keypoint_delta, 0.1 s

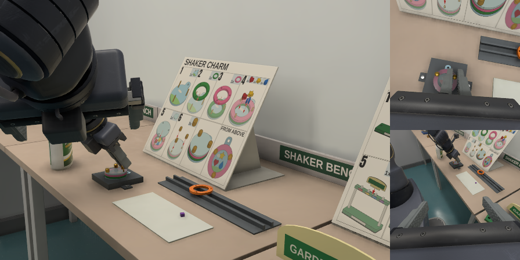R -126 105 468, -11 51 85, 98 -8 17, 110. L -169 319 1008, 43 81 40, 68 1 -73, 9. Camera 370, 0 23 97, 100 -1 0

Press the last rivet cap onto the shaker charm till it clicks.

R500500500500500500500500500 L501503500495500506507500493
